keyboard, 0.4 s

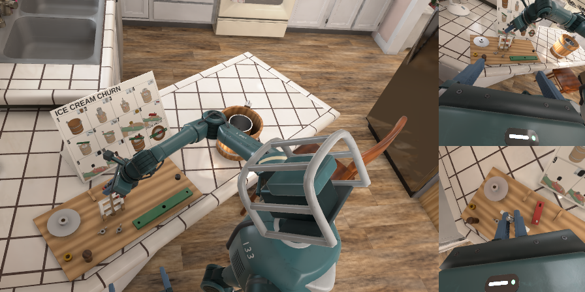R -221 985 629, -58 81 3, 5 0 100, 11. L -69 852 294, -27 45 85, 93 -9 35, 110. Base. Camera 1150, 11 75 65, 99 -15 0

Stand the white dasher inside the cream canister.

R> d1 r44 x11
